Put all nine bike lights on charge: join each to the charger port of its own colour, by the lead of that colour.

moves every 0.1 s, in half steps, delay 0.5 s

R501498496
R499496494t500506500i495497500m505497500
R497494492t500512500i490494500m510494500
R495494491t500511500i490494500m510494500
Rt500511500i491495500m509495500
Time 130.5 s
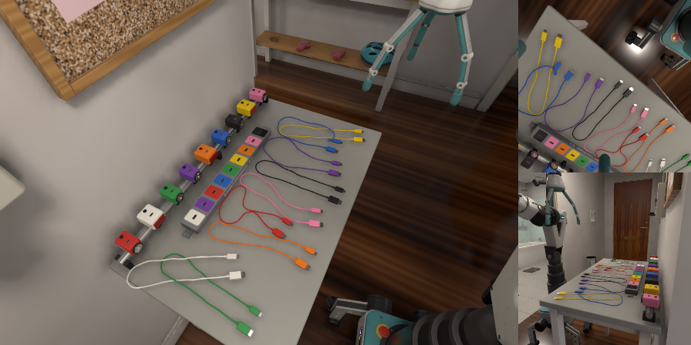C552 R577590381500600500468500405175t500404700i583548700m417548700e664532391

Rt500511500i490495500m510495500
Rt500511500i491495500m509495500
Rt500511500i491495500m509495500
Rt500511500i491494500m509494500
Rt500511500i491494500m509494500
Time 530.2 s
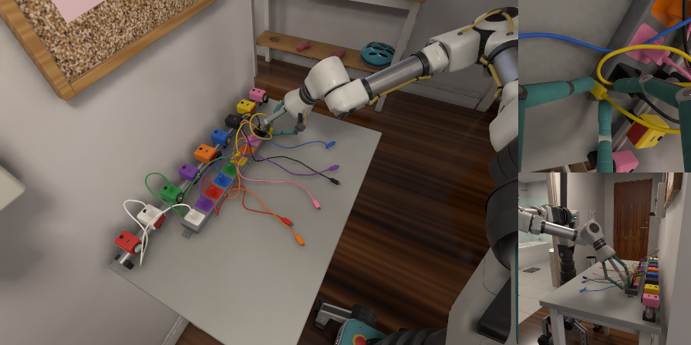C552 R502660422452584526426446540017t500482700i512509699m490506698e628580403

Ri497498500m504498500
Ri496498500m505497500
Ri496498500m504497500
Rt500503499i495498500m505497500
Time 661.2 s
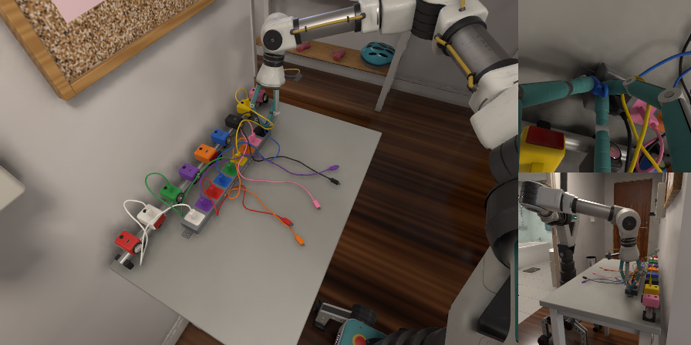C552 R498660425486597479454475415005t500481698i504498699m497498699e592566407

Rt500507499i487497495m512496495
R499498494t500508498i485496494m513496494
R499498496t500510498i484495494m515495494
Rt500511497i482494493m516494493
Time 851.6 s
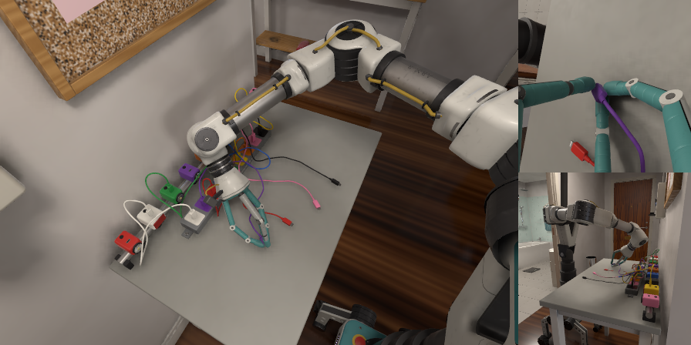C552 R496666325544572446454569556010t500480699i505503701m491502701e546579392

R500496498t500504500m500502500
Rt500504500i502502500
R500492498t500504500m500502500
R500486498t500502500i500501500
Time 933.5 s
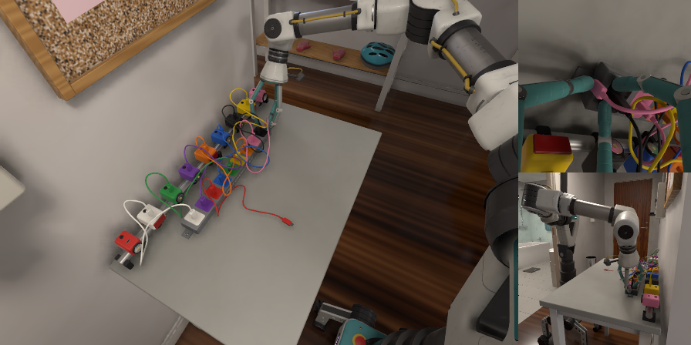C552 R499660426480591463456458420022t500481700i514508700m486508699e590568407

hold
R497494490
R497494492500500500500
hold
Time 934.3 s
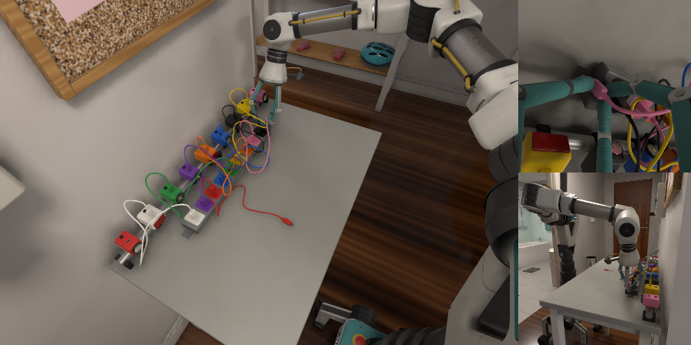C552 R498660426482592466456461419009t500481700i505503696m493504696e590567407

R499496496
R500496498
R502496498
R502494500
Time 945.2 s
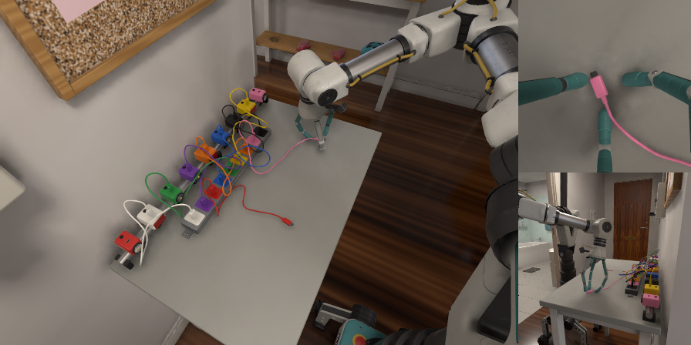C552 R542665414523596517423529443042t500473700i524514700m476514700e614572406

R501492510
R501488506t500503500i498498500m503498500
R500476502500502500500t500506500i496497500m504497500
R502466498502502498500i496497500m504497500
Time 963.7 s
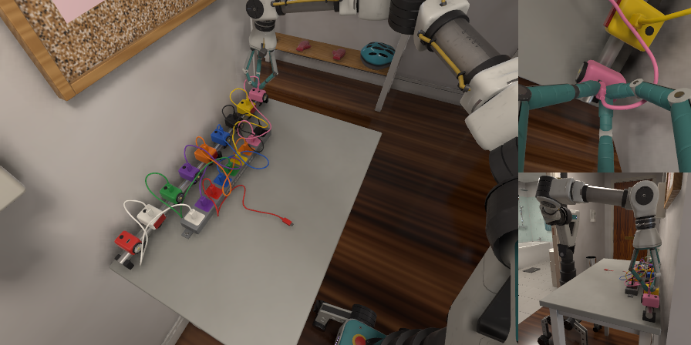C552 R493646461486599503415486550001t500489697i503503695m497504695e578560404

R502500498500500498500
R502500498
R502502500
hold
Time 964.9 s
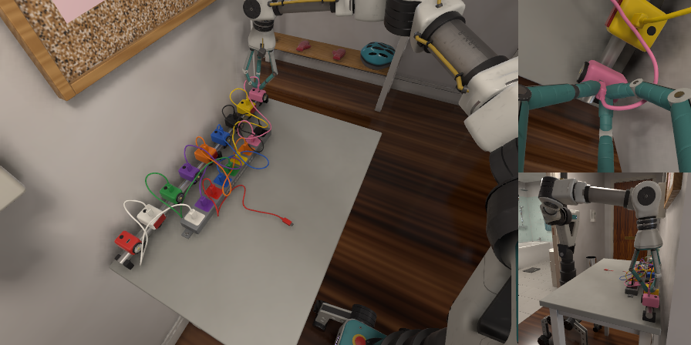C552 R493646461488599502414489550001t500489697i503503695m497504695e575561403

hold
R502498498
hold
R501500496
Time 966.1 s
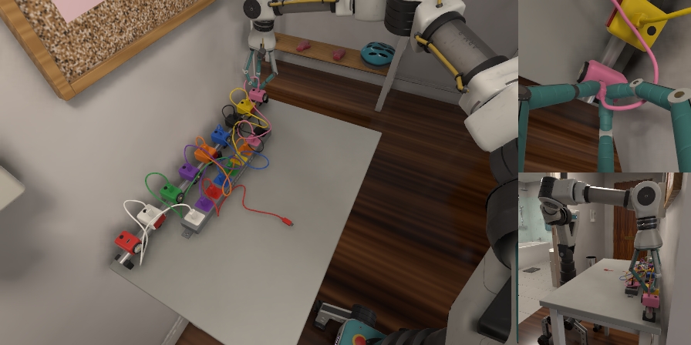C552 R493646461488599503414488550001t500489697i503503695m497504695e575561403

R501506496
R502508498
hold
R502508498t500540480
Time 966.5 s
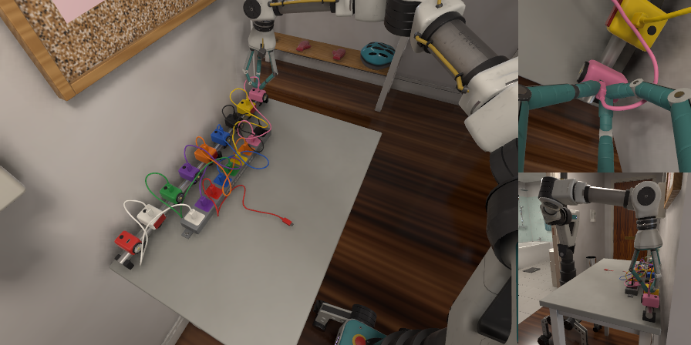C552 R493646461488599503414488550001t500489697i503503695m497504695e575561403

hold
hold
R501508496500504500500
R501510496500510500500
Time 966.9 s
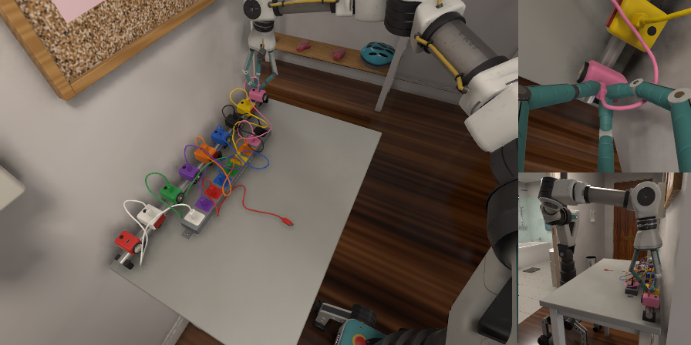C552 R493646461488599503414488550001t500489697i503503695m497504695e575561404

R502510498500512500500
R502510498
R502510498500500500500
R501512496500490500500
R502512498500484500500
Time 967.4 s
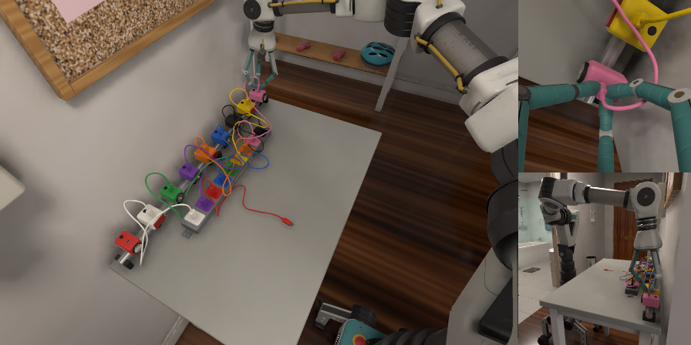C552 R493647461488599503415488551001t500489697i503504695m497504695e575561404

R502512498500482500500
R502512498498492498500
R502512498498504498500e489504496
R502512498500510500500
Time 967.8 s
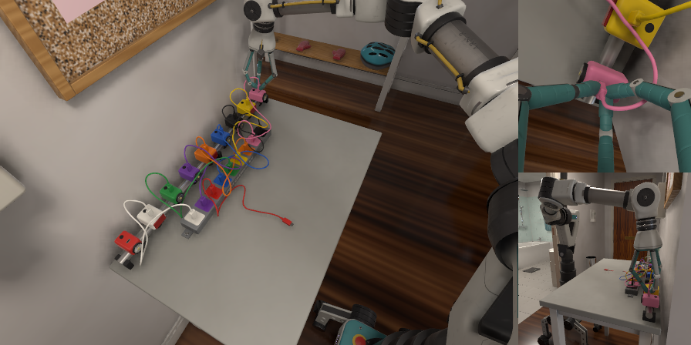C552 R493647461488599503417488555001t500489697i503504695m497504695e575561404

R501512496500508500500
hold
hold
R502514498500504500500
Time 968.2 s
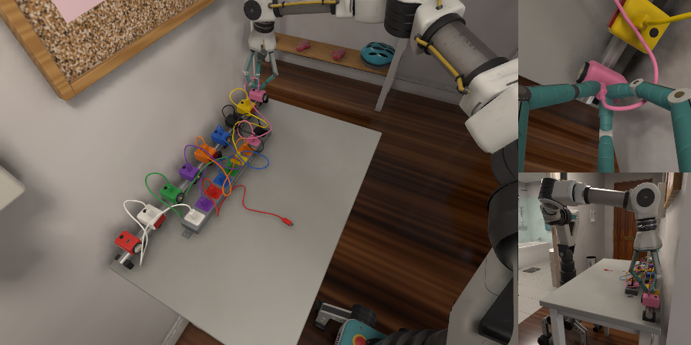C552 R493647461488599502413488547001t500489697i503504695m497504695e575562404

R502516498
R504518497500504500500
R502520498500504498500
R503518495500500498500
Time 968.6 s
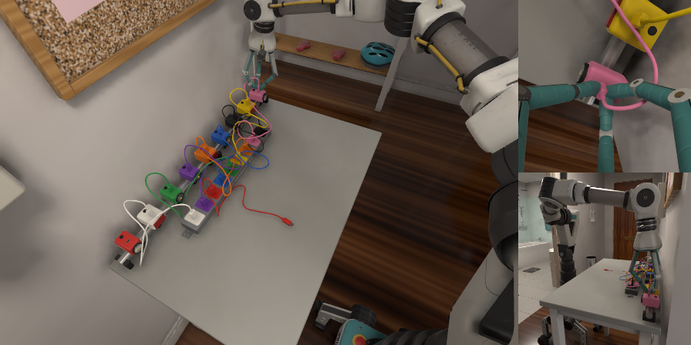C552 R493647461488599503415488551001t500489697i503504695m497504695e575561403

R503522495500496498500m541474471
hold
R503524495
hold
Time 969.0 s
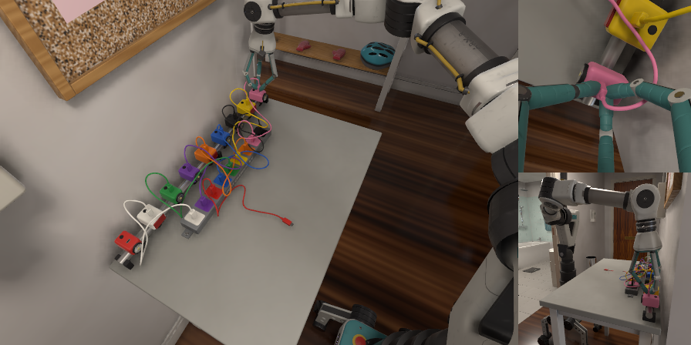C552 R493648461488599503416488553001t500489697i503504695m497504695e575562404

hold
Rt500538481
hold
hold
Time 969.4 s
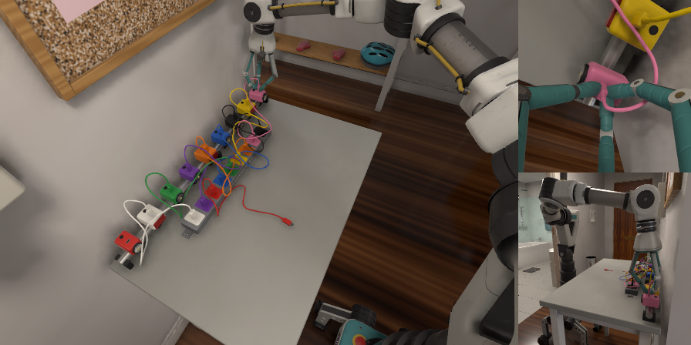C552 R493648461488599503415488552001t500490697i503504695m497505695e575562403

R502508498t500534484i463476475m537475475
R500496498t500519493i480486490m520486490
R500494498t500500501i503499501m497499501
R500494498t500493503i511504504m489504504
R501494496t500493502
R501492496t500494502i509503503m491503502
R501484494t500499500i505502501m497501500
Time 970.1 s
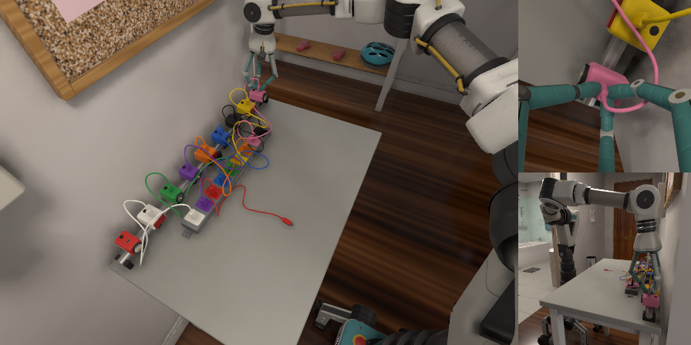C552 R493648461488599503415488552001t500490696i503505695m497505696e574562403

R503476493t500501500
R503464493
R506454489t500498500i503503500m498501500
R509442476t500498500i503503500
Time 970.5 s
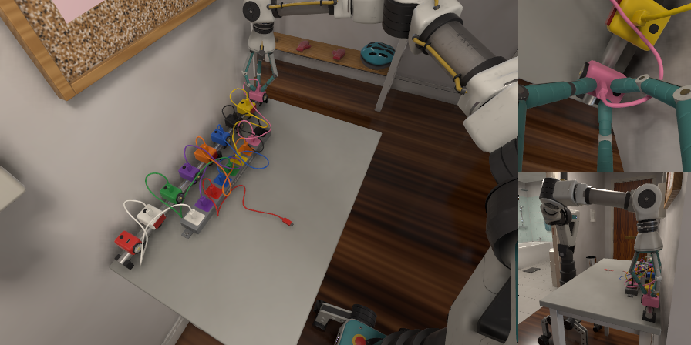C552 R493648462489599502415489552019t500482699i513508699m487508699e574562403

R512432458e530464498
R512432428i499500500
R512438401498500498500i498499500
R511452381495500493500
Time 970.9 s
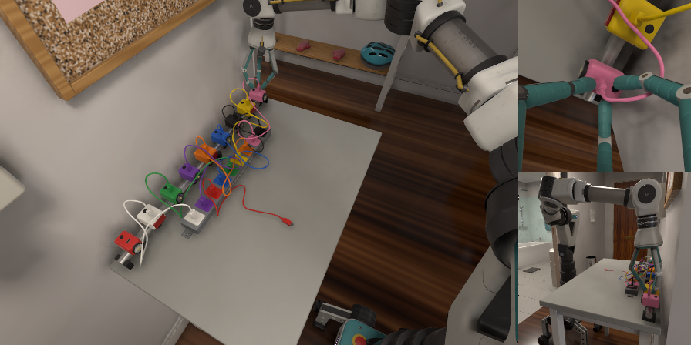C552 R493644461488599503415489552023t500483700i516509700m485509699e575560403

R510462373492500487500
R506472372489500479500e491474491
R506478372484500476500e470470488
R503482370484502474500
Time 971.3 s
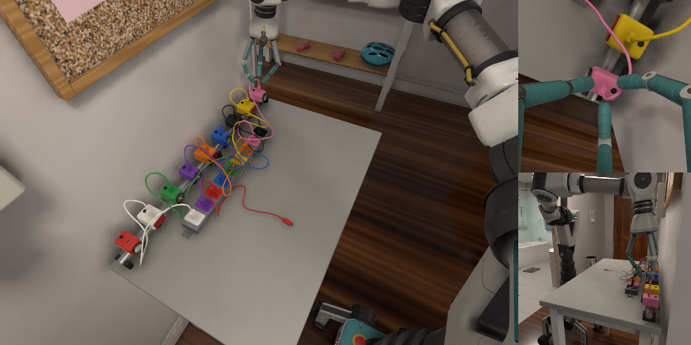C552 R495633454488599503415488552027t500481700i518511700m483510699e582555403

R503488370484502474500
R503492370484502474500
R506496372484500474500
R505500370482500474500e451486485
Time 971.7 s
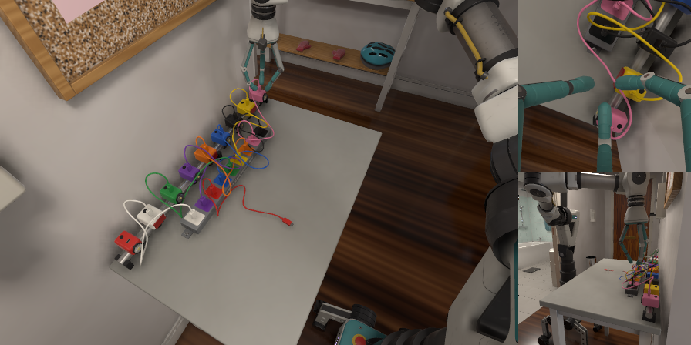C552 R497627433496600499415497552026t500481700i517510700m483510699e588550403

R505504370482500474500e447484481
R504506372484502474500
R504512372484502474500
R506516372484502474500
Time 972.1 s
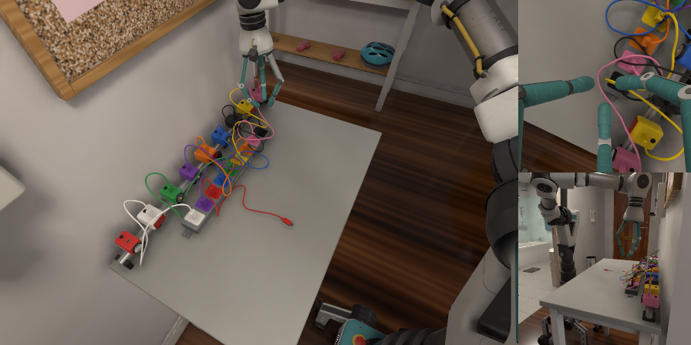C552 R499626410511599490416515553026t500481700i517510700m483510699e582545401

R508520372484502474500
R508524374484502474500e437512481
R508528376482502474500e436514479
R508536378482502476500e436520479
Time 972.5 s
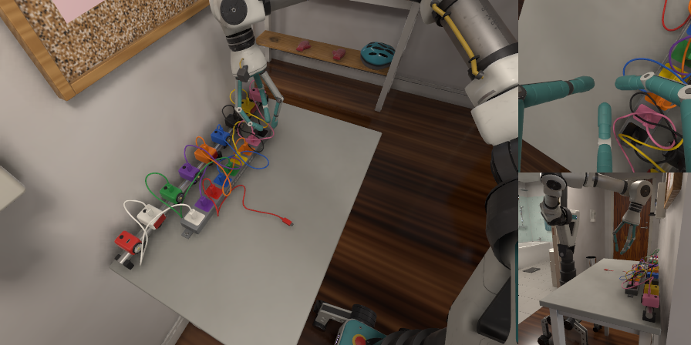C552 R501626388526595481420532551026t500481700i517510700m483510699e574542398

R511542379482502476500e436526479
R513554383484500476500
R514562391484500476500
R517570409485502478500
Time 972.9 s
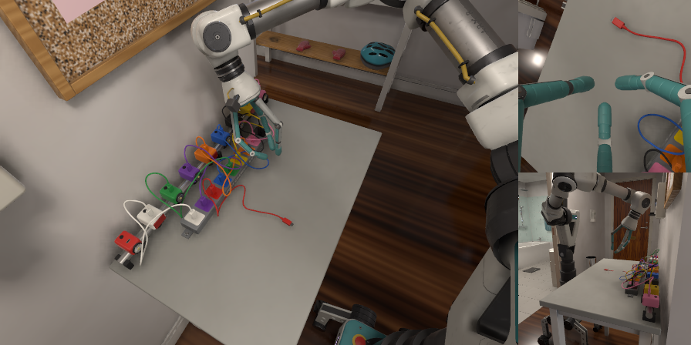C552 R503630366540587473427549548026t500481700i517510700m483510699e564543394

R516574431487502482500e460582500
R516566455490502487500e479574507
R515556476
R508532489
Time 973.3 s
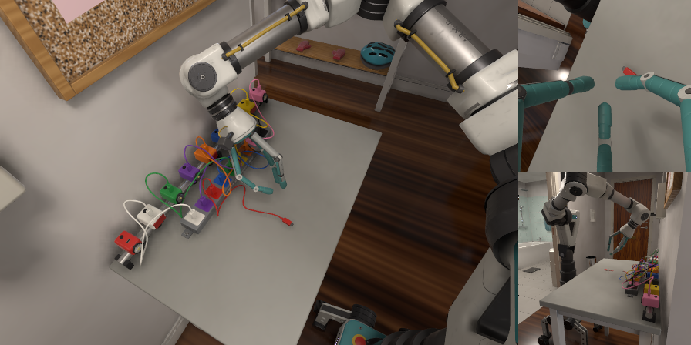C552 R506637345552578465435563543026t500481700i517510700m483510699e552546390

R505516495
hold
hold
hold
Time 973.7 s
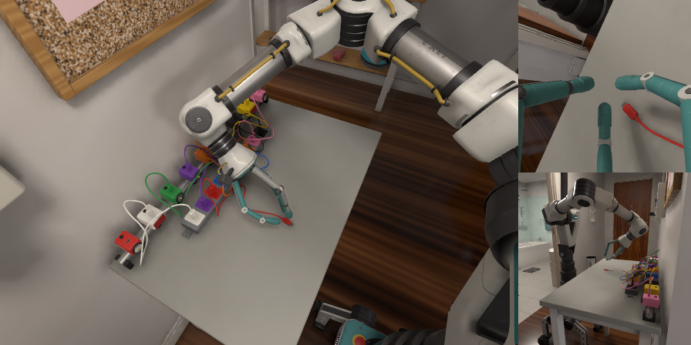C552 R509649334560569459443573538026t500481700i517510700m483510699e544557388

R503502504t500502500i498498500m502499500
R506510513t500504499i495497499m504497499
R507520523500502500500t500502500i498499500m501499500
R511530531500504500500
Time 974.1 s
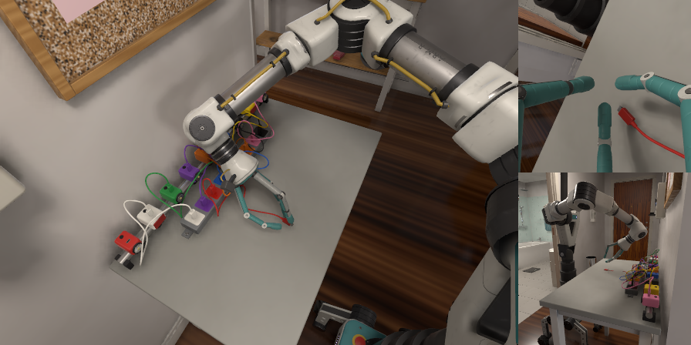C552 R510652333560568459443573538026t500481700i517510700m483510699e544561389

R511538531
R510544527502504500500
R506544515
R503542508500502500500
R502532502500502500500
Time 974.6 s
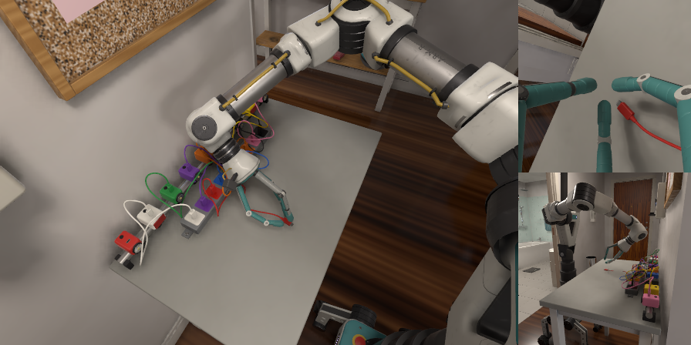C552 R510654336560568458443573538020t500483699i514508699m486508699e545562390

R502520500t500503500i497498500m502499500
R502510498t500505500i496497500m504498500
R500504498t500505500i495497500
R500502498t500505500i495498500m504498500
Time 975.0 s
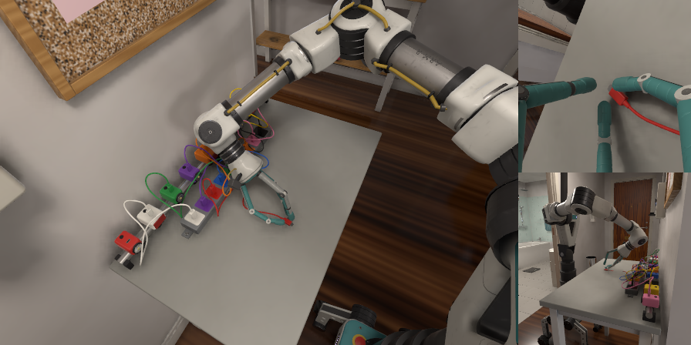C552 R511662340559568457444573540021t500483700i514508700m485508699e546566392

R500502498t500505500i500501500m500502500
R500504498t500505500
R500506498t500505500
R498506498t500501499i497501499m502502500e491502495
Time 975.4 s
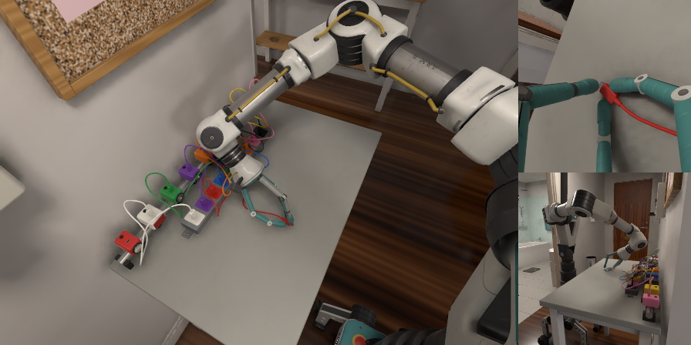C552 R512666341559568457445573540014t500487700i511506700m487506699e546569392

R496508501t500504498i492498498m507499499
R496508501t500508496i487496496m512498497
R498508500t500510496i487498496
Rm512501497
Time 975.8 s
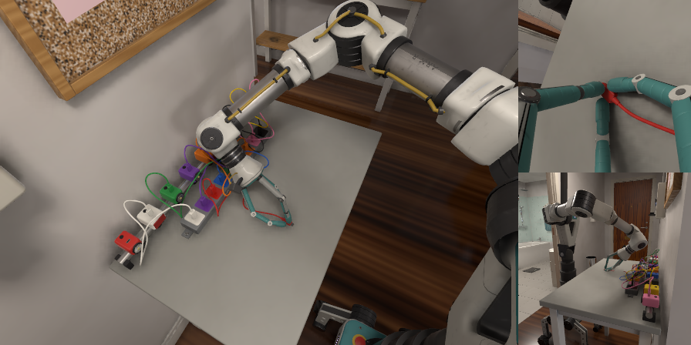C552 R511666341559568457445573540008t500494700i511504699m487504699e545570392

Rt500509497i489499497
hold
hold
R500502498
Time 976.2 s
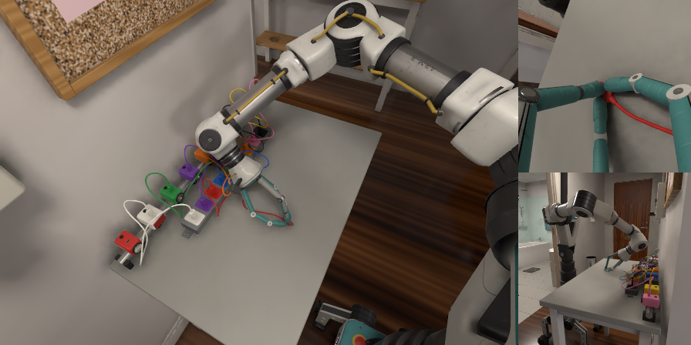C552 R511667341559568457445573540006t500493699i509501698m488501698e544570391

R500498498502502502500t500508497i490500497m511502497
R499488496505502505500
R497476494508500511500m510502498
R491468491513498518500t500506498
R486464488518496524500t500502500m510497497
R480464487522496529500i489497496m511495496
R474466486525498535500t500501500
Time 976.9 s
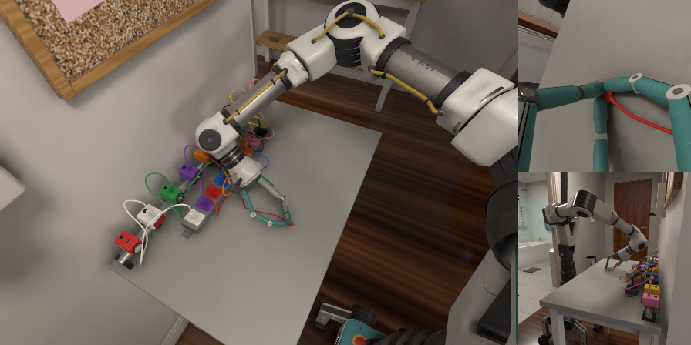C552 R511667341559569457445573541005t500495698i510502699m488502698e545569391

R467470485526498539500m511496496
R465474483526496539500i489498497m511497496
R463478485528496538500t500501500e517442491
R463482485528496538500i488498496e512444488
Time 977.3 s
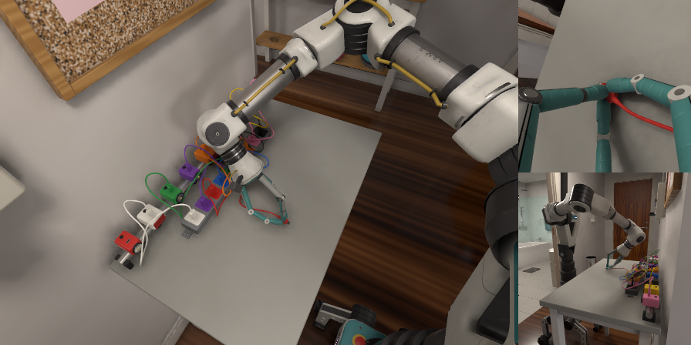C552 R509663340551577463437563545004t500498698i510503699m488505699e547564392

R463484485528496540500e510448486
R463488485526496541500
R463490485526496541500
R461492485526496541500i488498496
